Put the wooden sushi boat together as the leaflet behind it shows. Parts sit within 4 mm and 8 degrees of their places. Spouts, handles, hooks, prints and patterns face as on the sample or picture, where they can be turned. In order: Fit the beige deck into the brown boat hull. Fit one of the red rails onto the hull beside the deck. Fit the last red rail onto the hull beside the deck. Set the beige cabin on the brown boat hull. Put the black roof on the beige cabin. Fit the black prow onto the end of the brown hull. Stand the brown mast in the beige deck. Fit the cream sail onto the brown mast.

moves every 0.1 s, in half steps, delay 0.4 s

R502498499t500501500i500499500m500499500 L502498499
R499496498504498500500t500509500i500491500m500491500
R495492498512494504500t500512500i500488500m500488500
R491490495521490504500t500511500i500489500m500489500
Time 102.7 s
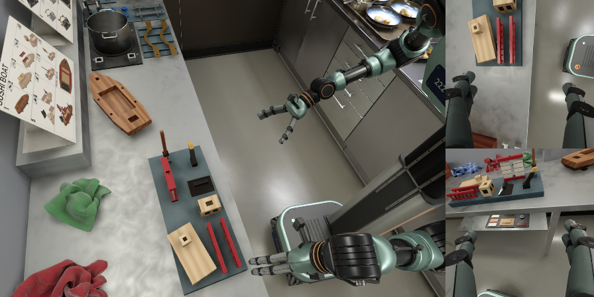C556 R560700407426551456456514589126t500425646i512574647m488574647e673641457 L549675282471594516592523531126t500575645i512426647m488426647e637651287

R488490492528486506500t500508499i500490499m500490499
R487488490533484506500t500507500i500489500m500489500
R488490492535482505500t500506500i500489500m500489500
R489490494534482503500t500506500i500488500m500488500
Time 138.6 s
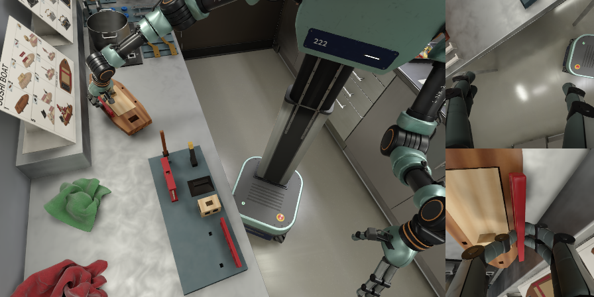C556 R390710436468593520429491430004t500490643i512511646m488512647e471619455 L600675281471594484522523595126t500575645i512426647m488426647e641651359

hold
hold
hold
R505510507490500513500
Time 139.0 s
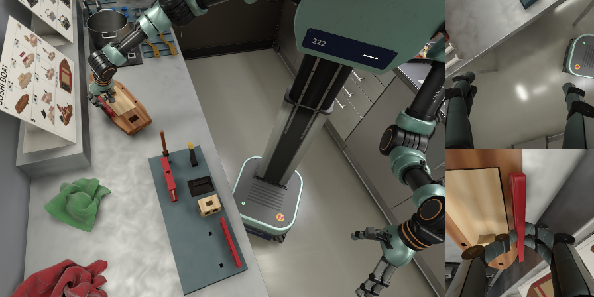C556 R390710436468593518429489430004t500490643i512511646m488512647e471617458 L599675281471594484522523595126t500575645i512426647m488426647e641651359

R506516510484500519500
R503518507494500507500
R496518502507502491500
R498516501500502496500
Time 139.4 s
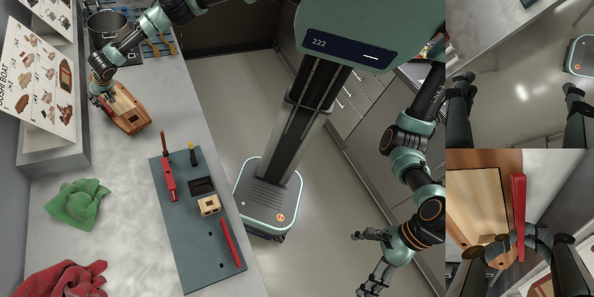C556 R390710436468593518429489430005t500490643i512511646m488512647e471617458 L599675281471594484522523595126t500575645i512426647m488426647e641651359

R502516506490500508500
R502516506496500502500
R496516502508500488500
R496516502507502491500
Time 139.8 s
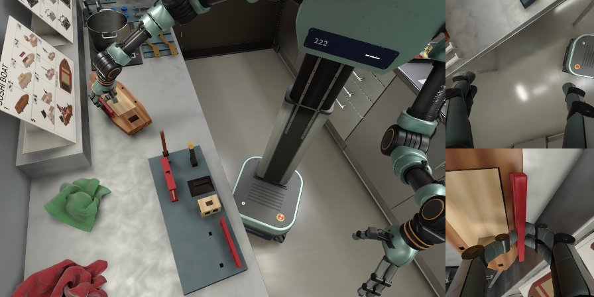C556 R390711436463592515430484431004t500490643i512511646m488512647e472617460 L600675282471594484522523595126t500575645i512426647m488426647e641651359

R501516502498500501500
R504510505493500505500
R506504504
R506500504
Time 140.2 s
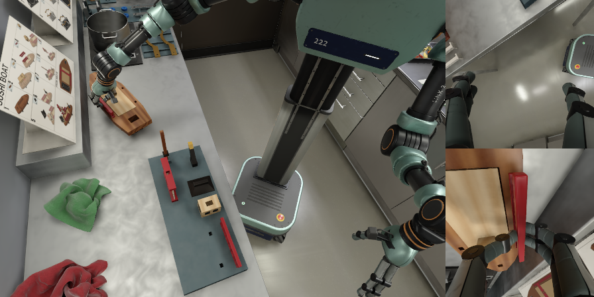C556 R390711436463592515430483430004t500490643i512511646m488512647e471617460 L600675282471594484522523595126t500575645i512426647m488426647e641651359

R505498502
hold
hold
hold
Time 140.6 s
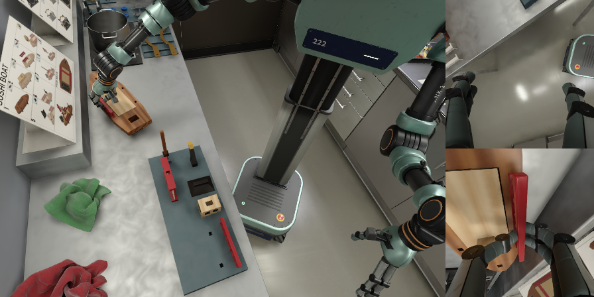C556 R390711436462591513431481431004t500490643i512511646m488513647e471615462 L599675281471594484522523595126t500575645i512426647m488426647e641651359

R504498500t500518491i500483493m500481492
R503496501t500506498i500494498m500493498
R503494501t500499500i500501500m500501500
R503492501t500498500i500502500m500502500
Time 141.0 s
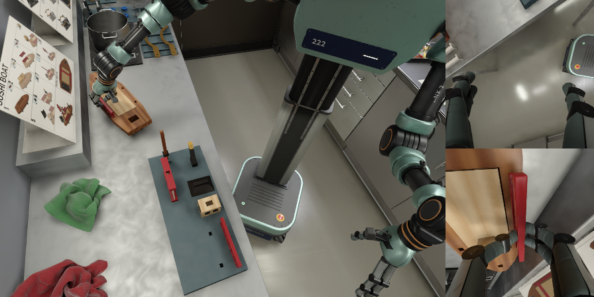C556 R390711436462592513430481431005t500490643i512511646m488512647e471614462 L599675281471594484522523595126t500575645i512426647m488426647e641651359

R503486501t500497499i500503499m500503499
R504478498t500497499i500504499m500504499
R511468489498500501500t500485501i500513500m500513499
R520460475t500484502i500514501m500514500
R538458450497500497500t500487502m500511500
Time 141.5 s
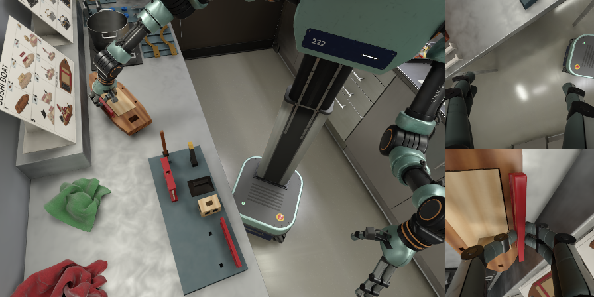C556 R390710436462592513430481431008t500488644i512513647m488514648e471614463 L599675281471594484522523595126t500575645i512426647m488426647e641651359

R556462430494500496500i500506500m500505500
R565466415491502495500
R567472414491502495500
R566474413491502495500
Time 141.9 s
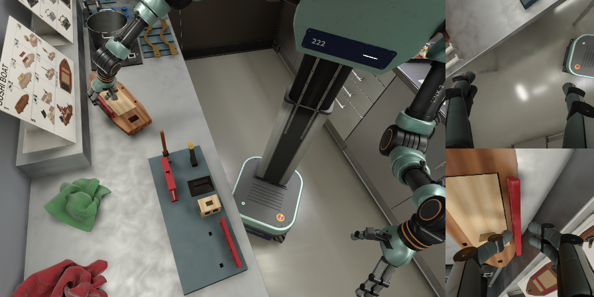C556 R392705433462592512430480431029t500477644i512523647m488524647e468606465 L599675281471594484522523595126t500575645i512426647m488426647e641651359

R566474413491500493500
R568476412489502494500
R567478414489502494500
R568480412488502492500
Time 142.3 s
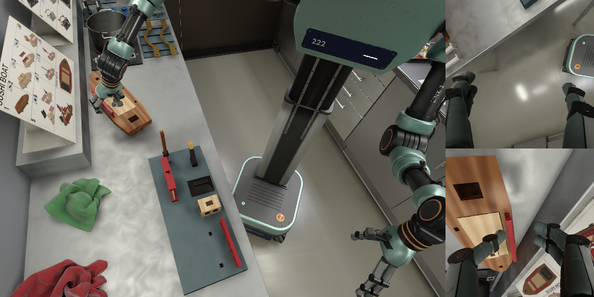C556 R404699417465593508429479433040t500471645i512529647m488529647e464596462 L599675281471594484522523595126t500575645i512426647m488426647e641651359

R567480410488502492500
R566480413488502492500
R568480412489502489500
R569480411489502489500
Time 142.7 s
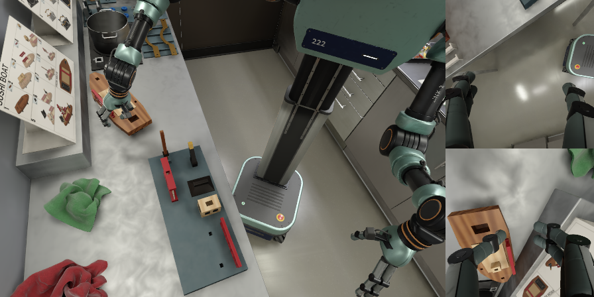C556 R415695401468595503428478435041t500471645i512529647m488529647e465602462 L599675281471594484522523595126t500575645i512426647m488426647e641651359

R569482411489502489500
R568482412487502490500
R568482412489504489500
R568482414489504489500
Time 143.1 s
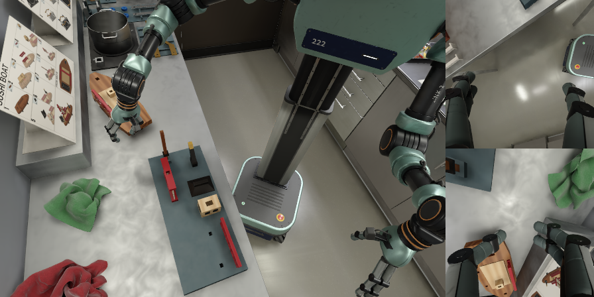C556 R428691382474596496425477437041t500471645i512529647m488529647e471618457 L599675281471594484522523595126t500575645i512426647m488426647e641651359

R568482414490504487500
R567482414490504487500
R567482414490504487500
R568484414490504487500
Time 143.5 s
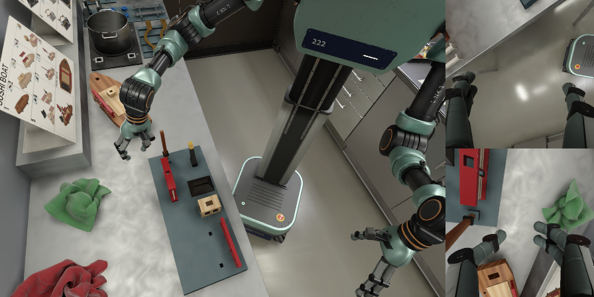C556 R443687361482598488422478441041t500471645i512529647m488529647e479634444 L599675281471594484522523595126t500575645i512426647m488426647e641651360

R568482412492504486500
R569482411492504486500
R568482414493504488500
R568482414493504488500
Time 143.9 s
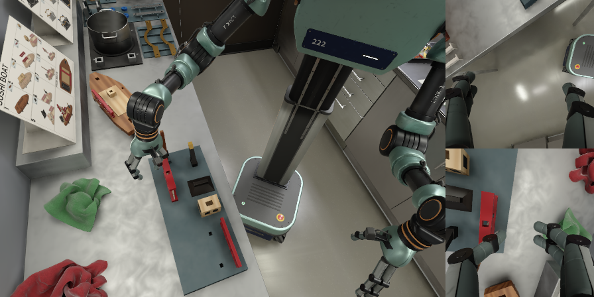C556 R457684343491598482419482445041t500471645i512529647m488529647e489643427 L599675281471594484522523595126t500575645i512426647m488426647e641651360

R567482414495504487500
R567482414495504487500
R568482414495502487500
R567482416495502489500
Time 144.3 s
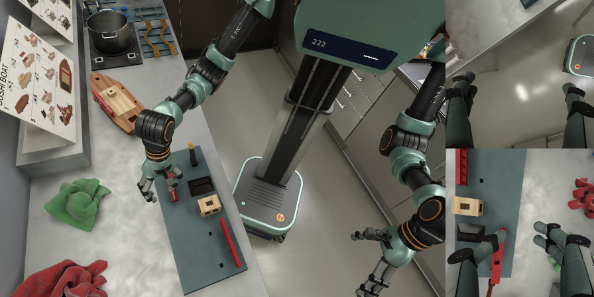C556 R471681324500597476416487448041t500471645i512529647m488529647e499646410 L599675281471594484522523595126t500575645i512426647m488426647e641651360

R567482414495504489500
R567482414495504489500
R566484419496502491500
R561484427
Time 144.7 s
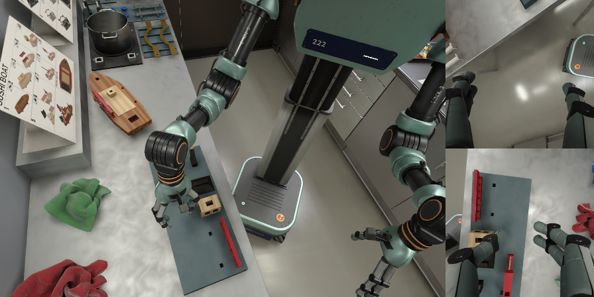C556 R484678306508596473413493450041t500471645i512529647m488529647e509643393 L599675281471594484522523595126t500575645i512426647m488426647e641651360

R547486442497502497500
R533488460
R521492476
R510494492
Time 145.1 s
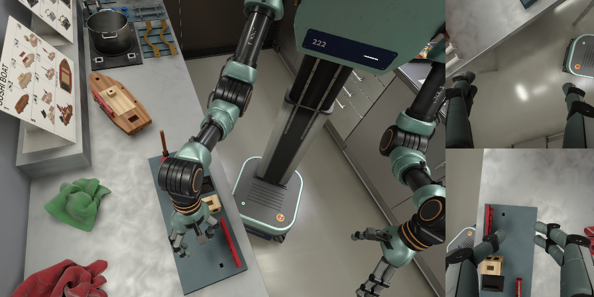C556 R498675287515594471412499452041t500471645i512529647m488529647e516634379 L599675281471594484522523595126t500575645i512426647m488426647e641651360

R502496499500500500500
hold
hold
hold
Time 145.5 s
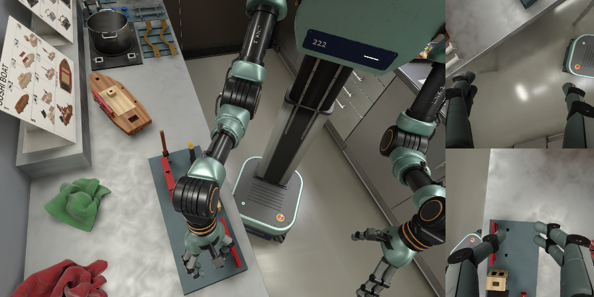C556 R505673278516594470412500453041t500471645i512529647m488529647e520628372 L600675281471594484522523595126t500575645i512426647m488426647e641651360

hold
R500498504
R498500505
hold
hold
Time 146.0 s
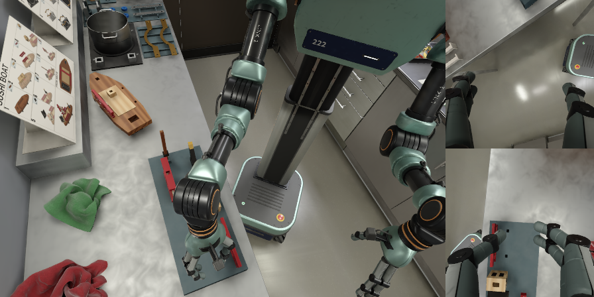C556 R506673277516594470412500453041t500471645i512529647m488529647e520627371 L600675281471594484522523595126t500575645i512426647m488426647e641651360

hold
B497503498
B489511493
B477521486
B466531479
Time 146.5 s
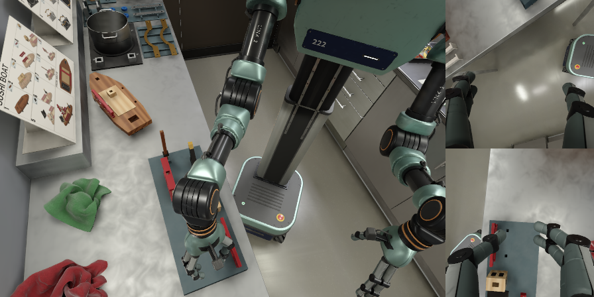C556 R505673277516594470412500453041t500471645i512529647m488529647e520627371 L600675281471594484522523595126t500575645i512426647m488426647e641651360

B458538475
B456541474
B460537476
B469529480
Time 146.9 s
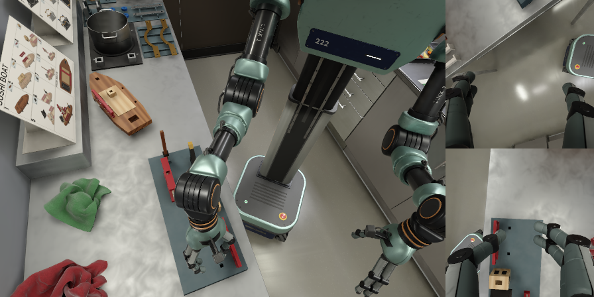C556 R507674283516594470411501455041t500471645i512529647m488529647e524627375 L601675284471595485524522594126t500575645i512426647m488426647e645651362

B479520486
B491508494
hold
hold
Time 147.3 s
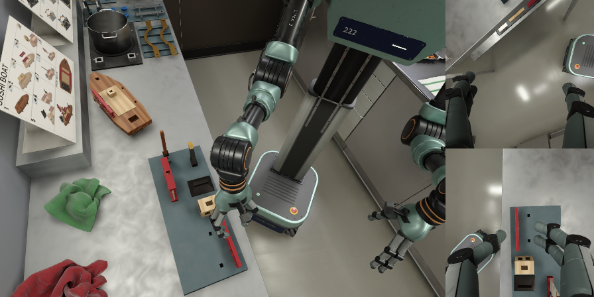C556 R520672300513594468408499461041t500471645i512529647m488529647e541628391 L614674296470594486530524592126t500575645i512426647m488426647e661652369

hold
hold
hold
hold
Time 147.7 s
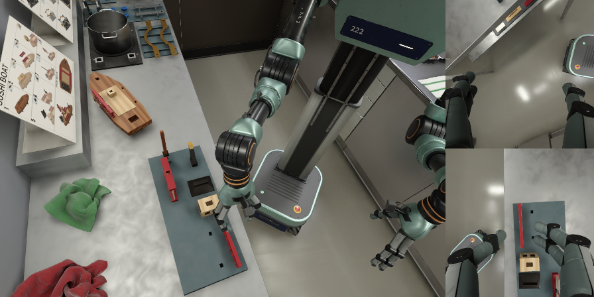C556 R522673304512594468407500463041t500471645i512529647m488529647e546627396 L616675297469594487532523592126t500575645i512426647m488426647e665651371

hold
hold
hold
hold
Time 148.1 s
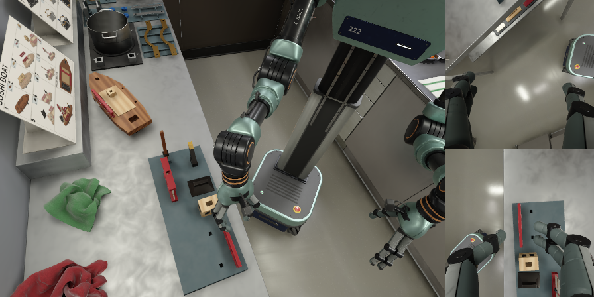C556 R522673305512594468407500463041t500471645i512529647m488529647e546627396 L615675298470594487532523592126t500575645i512426647m488426647e666651371

R502500504 L502500504
R504510505e498510496 L504512505e499512498
R504526505e498526496 L503528503e498528496
R502542504e498538496 L501542502e498540496
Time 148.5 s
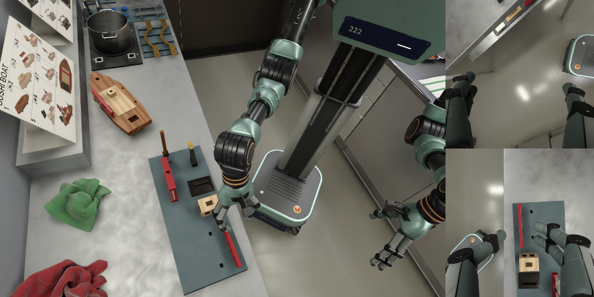C556 R521673304512594468407500463041t500471645i512529647m488529647e546627396 L615675298470594487532523592126t500575645i512426647m488426647e666651371

R498552501e498540496 L498552501e497544499
R498552501e497540497 L498550501e498544501
R501544502e499540498 L501546502e499544498
R502542504e499540498 L502542504e498542496
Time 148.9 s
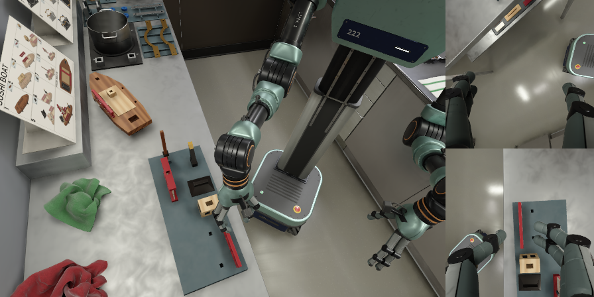C556 R522676305512594468407500463041t500471645i512529647m488529647e546630396 L616678298470594487532523592126t500575645i512426647m488426647e666654371

R502540504e499540498 L502540504e498542496
R502540504e498540496 L501540502e498542496
R501540502e498540496 L501540502e498542496
R501542502e498540496 L501542502e498542496
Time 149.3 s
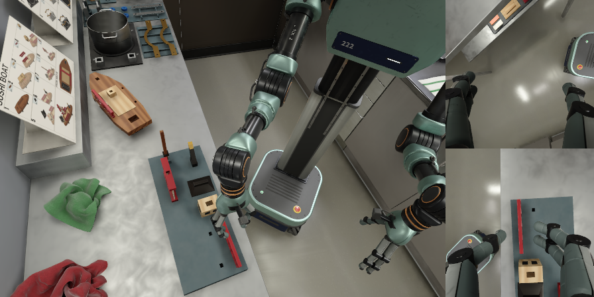C556 R521687304512594468407500463041t500471645i512529647m488529647e546639396 L615688298470594487532523592126t500575645i512426647m488426647e666663371

R501538502e498538496 L501538502e498542496
R502528504e498538496 L501528502e497540493
Re498522496 L501512502e497524493
hold
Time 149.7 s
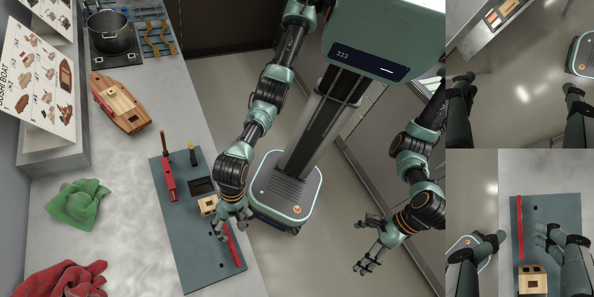C556 R521697305512594468407500463041t500471645i512529647m488529647e546648396 L615698298470594487532523592126t500575645i512426647m488426647e666673372

hold
hold
hold
R502516499t500503500i500496500m500496500
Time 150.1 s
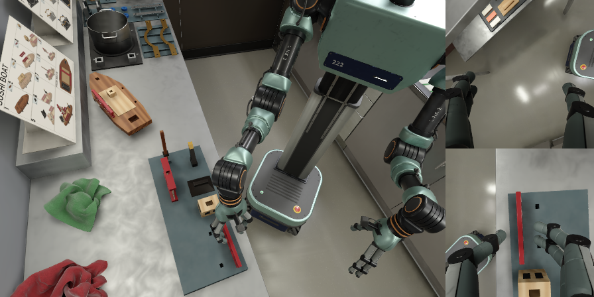C556 R521702305512594468407500463041t500471645i512529647m488529647e546656396 L615703298470594487532523592126t500575645i512426647m488426647e666680371

R504532498t500504500i500495500m500495500
R504544498t500504500i500495500m500495500 L501498502
R502548499t500504500i500495500m500495500
R502546499t500504500i500495500m500495500
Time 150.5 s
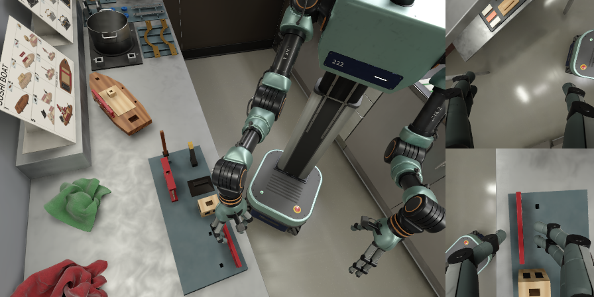C556 R521702305512594468407500463041t500471645i512529647m488529647e546656396 L615703298470594487532523592126t500575645i512426647m488426647e666680371

R501540502500500500500t500504500i500495500m500495500
R502530504t500504500i500495500m500495500
R502520504t500504500i500495500m500495500
Rt500504501i500495500m500495500
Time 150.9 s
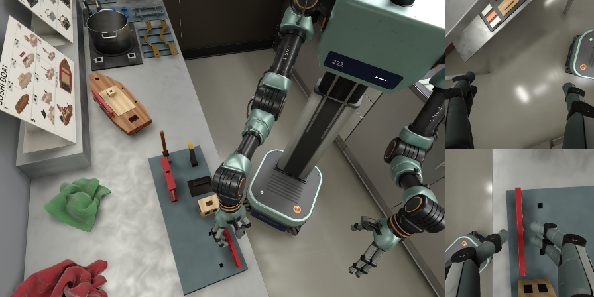C556 R522710304512594468407500463031t500475645i512524647m488524647e547656396 L615703298470594487532523592126t500575645i512426647m488426647e666680371

R501500502t500504501i500495500m500495500
Rt500504500i500495500m500495500
Rt500506500i500495500m500495500
Rt500506500i500495500m500494500
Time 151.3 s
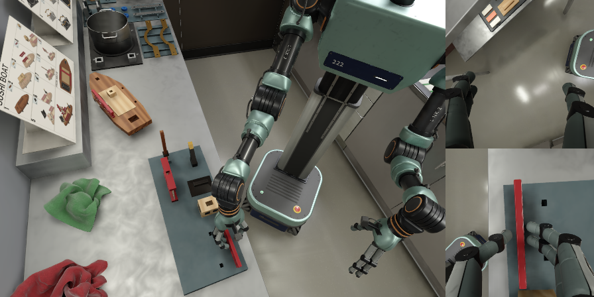C556 R522717304513594468407500463020t500480645i512517647m488517647e546655396 L615703298470594487532523592126t500575645i512426647m488426647e666680371

Rt500505500i500495500m500494500
Rt500505498i500496498m500495498
Rt500516492i500487494m500487494
Rt500526485i500480490m500480489
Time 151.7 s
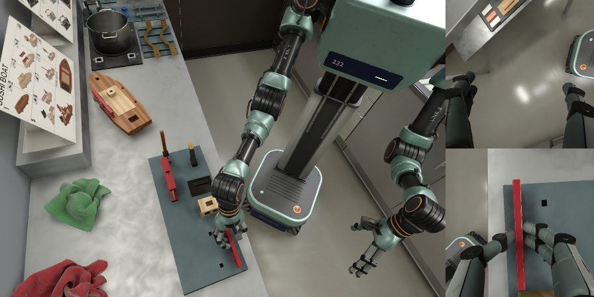C556 R522717304513594468407500463010t500485646i512512647m488512647e546655395 L615703298470594487532523592126t500575645i512426647m488426647e666680371

Rt500528483i500478489m500478488
R502496504t500528483i500477489m500477488
R502488504
R502480504t500527484
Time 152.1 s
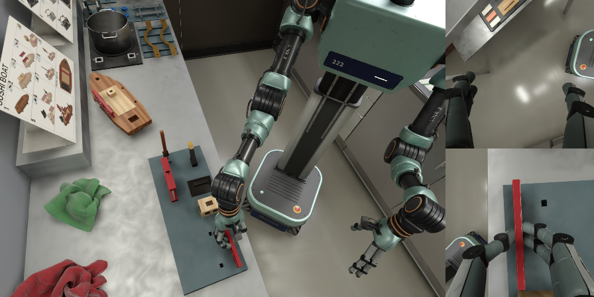C556 R522717304512594468407500463006t500487646i512510647m488510647e546655395 L615703298470594487532523592126t500575645i512426647m488426647e666680371

R502470504
R498462505
R480450510502506499500
R459440515504514498500
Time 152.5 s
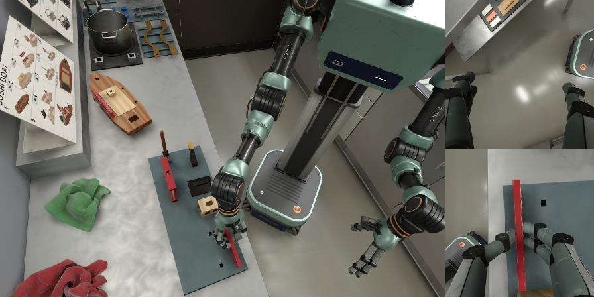C556 R522716304512594468407500463005t500488645i512510646m488510647e546655396 L615703298470594487532523592126t500575645i512426647m488426647e666680371

R434434523506522500500
R416432532506528500500
R410440539506532500500
R407442542506536500500
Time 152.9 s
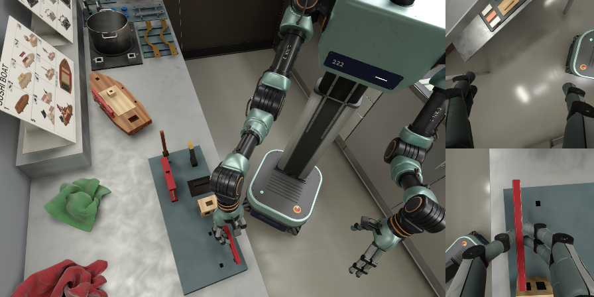C556 R519708305512594469406500466005t500488645i512510647m488510647e546656396 L615703298470594487532523592126t500575645i512426647m488426647e666680371

R409448546507538501500
R410452550507540501500
R415460552505540502500
R418462553505540502500
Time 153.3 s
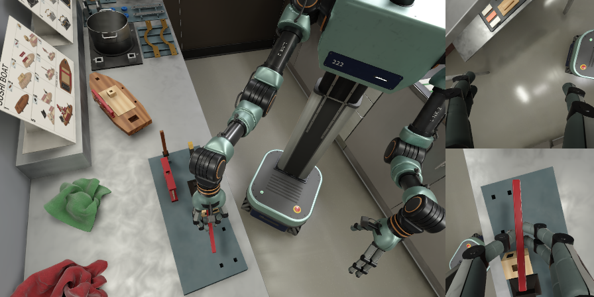C556 R505697310507595471402502482005t500488645i512510647m488510647e538652397 L615704298470594487532523592126t500575645i512426647m488426647e666680371

R423466555505540502500
R428470556503540503500
R430474557503540503500
R433476558503540501500
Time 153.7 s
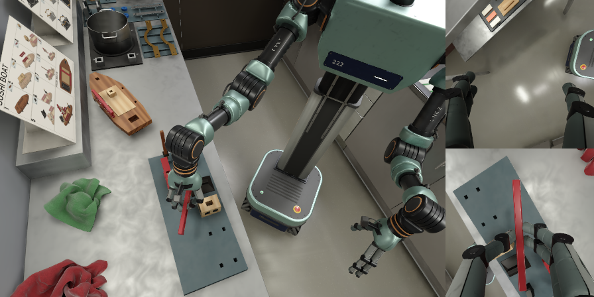C556 R484687321497597475401501514005t500488645i512510647m488510647e528649401 L615703298470594487532523592126t500575645i512426647m488426647e666680371

R435478559501540502500
R436482561501540502500
R441486561501540502500
R441486563501540502500
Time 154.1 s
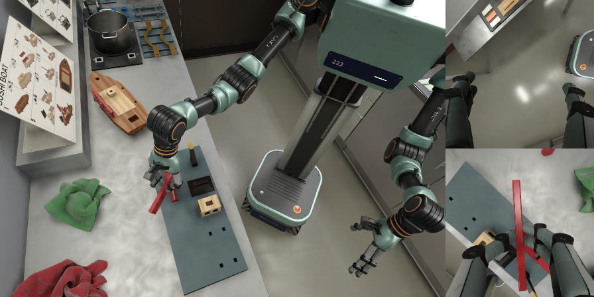C556 R468681332489597479409499541005t500488645i512510647m488510647e521647405 L615703298470594487532523592126t500575645i512426647m488426647e666680371

R445488566501540502500
R447490565501540502500
R449492566501540502500
R451494570501540502500
